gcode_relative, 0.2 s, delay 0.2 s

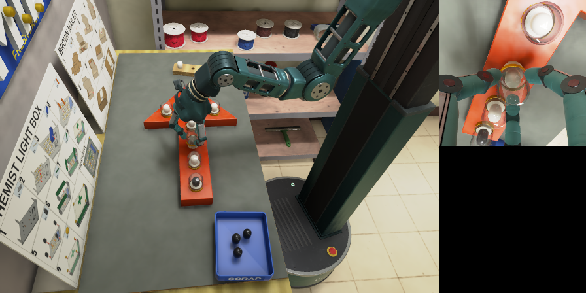R 511 -48 84, 0 0 -100, -94 33 0, 32, tips 0 -24 152, 21 12 152, -22 12 152. Base. Camera 679 545 751, -26 -60 -76, -94 33 6

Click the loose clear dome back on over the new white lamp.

G91 G1 X0.3 Y-0.1 Z-3.9 A0.0 B0.0 C0.0 S17.3
